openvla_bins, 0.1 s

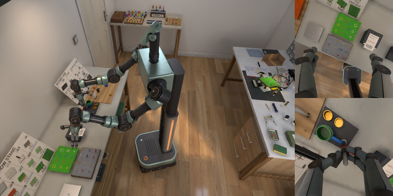R -581 53 1607, 2 68 74, 45 65 -61, 11, tips 0 -14 144, 12 14 146, -12 13 146. L -484 259 1185, -29 68 67, -24 -73 64, 126, tips 0 75 145, 12 -74 147, -12 -74 147. Base. Camera 1384, 0 -66 -75

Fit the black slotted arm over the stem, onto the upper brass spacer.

128 128 128 128 128 128 0 128 123 130 128 132 129 128 132 129 128 128 128 128 128 128 255 128 128 128 128 128 128 128 128 128 128 128 128
